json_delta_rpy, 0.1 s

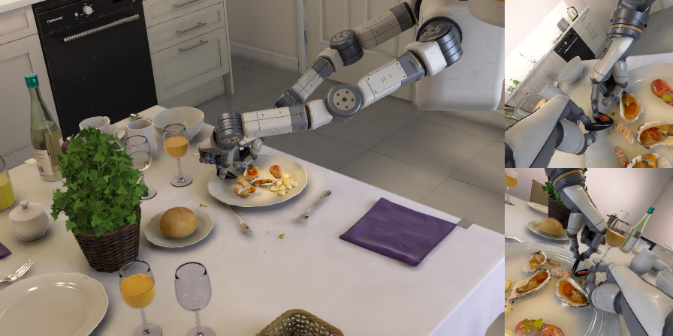R 547 221 4, 14 35 -93, 88 39 28, 0, tips 32 78 95, 29 111 121, 5 40 64, -10 38 59, -22 38 55. L 588 299 45, 12 -5 -99, -52 85 -11, 0, tips 16 -39 123, 17 -55 125, 7 -45 63, -10 -43 56, -22 -42 51. Camera 177 1730 892, 19 -85 -49, -98 -18 -7

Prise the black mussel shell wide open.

{"right": {"position": {"x": 0.0, "y": 0.0, "z": -0.7}}, "left": {"position": {"x": -1.1, "y": 0.1, "z": 1.1}, "thumb": {"thumb_x": -1.2, "thumb_y": 2.1, "thumb_z": 0.9}, "index": {"index_x": -0.7, "index_y": -2.1, "index_z": 1.0}}}
